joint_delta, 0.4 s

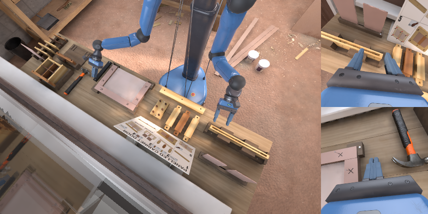R joints 42 16 85 32 -65 134, 579 -518 828, 73 0 -68, -1 -100 0, 2. L joints 37 -8 129 19 -75 158, 471 419 927, 75 16 -64, 21 -98 0, 60. Torso joints 637. Base. Camera 797 289 1739, -26 -24 -93, -52 85 -7

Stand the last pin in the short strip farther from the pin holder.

R490476581512429495498 L501500500501500500500 B500500500
